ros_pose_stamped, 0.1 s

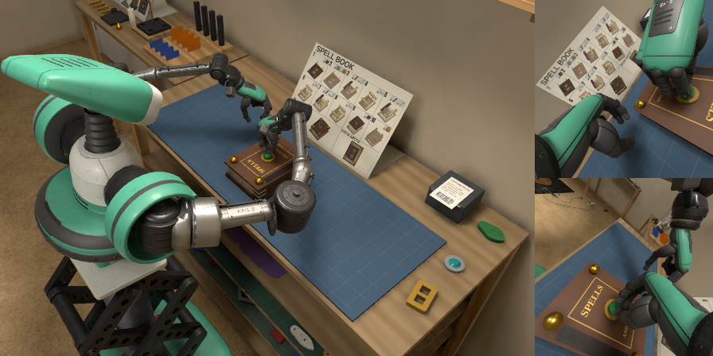R 522 9 121, 0 0 -100, 0 100 0, 5, tips 15 35 124, 24 56 126, 6 54 126, -10 40 66, -21 39 60. L 576 138 136, 0 1 -100, -88 48 0, 30, tips 15 -24 124, 24 -69 125, 6 -69 126, -10 -40 66, -22 -39 60. Base. Camera -193 -859 1081, 46 56 -70, 77 -63 0
right_pose: {position: {x: 0.5225, y: 0.0091, z: 0.1209}, orientation: {x: 0.001, y: -1.000, z: -0.001, w: 0.001}}
right_gripper: {position: 0.0049}
right_thumb: {thumb_x: 0.0150, thumb_y: 0.0350, thumb_z: 0.1243}
right_index: {index_x: 0.0239, index_y: 0.0556, index_z: 0.1257}
right_middle: {middle_x: 0.0062, middle_y: 0.0542, middle_z: 0.1258}
right_ring: {ring_x: -0.0098, ring_y: 0.0401, ring_z: 0.0660}
right_little: {little_x: -0.0211, little_y: 0.0391, little_z: 0.0596}
left_pose: {position: {x: 0.5757, y: 0.1384, z: 0.1356}, orientation: {x: -0.510, y: 0.860, z: 0.002, w: 0.003}}
left_gripper: {position: 0.0299}
left_thumb: {thumb_x: 0.0153, thumb_y: -0.0244, thumb_z: 0.1241}
left_index: {index_x: 0.0239, index_y: -0.0695, index_z: 0.1255}
left_middle: {middle_x: 0.0063, middle_y: -0.0690, middle_z: 0.1255}
left_ring: {ring_x: -0.0102, ring_y: -0.0405, ring_z: 0.0658}
left_little: {little_x: -0.0216, little_y: -0.0388, little_z: 0.0598}
base: {forward: 0.0000, left: 0.0000, turn_left: 0.000}

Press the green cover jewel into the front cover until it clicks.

right_pose: {position: {x: 0.5220, y: 0.0098, z: 0.1185}, orientation: {x: 0.001, y: -1.000, z: -0.001, w: 0.002}}
right_gripper: {position: 0.0000}
right_thumb: {thumb_x: 0.0150, thumb_y: 0.0390, thumb_z: 0.1243}
right_index: {index_x: 0.0239, index_y: 0.0506, index_z: 0.1257}
right_middle: {middle_x: 0.0062, middle_y: 0.0502, middle_z: 0.1257}
right_ring: {ring_x: -0.0099, ring_y: 0.0399, ring_z: 0.0658}
right_little: {little_x: -0.0209, little_y: 0.0391, little_z: 0.0596}
left_pose: {position: {x: 0.5756, y: 0.1383, z: 0.1357}, orientation: {x: -0.510, y: 0.860, z: 0.002, w: 0.003}}
left_thumb: {thumb_x: 0.0153, thumb_y: -0.0246, thumb_z: 0.1241}
left_index: {index_x: 0.0239, index_y: -0.0694, index_z: 0.1255}
left_little: {little_x: -0.0214, little_y: -0.0388, little_z: 0.0598}
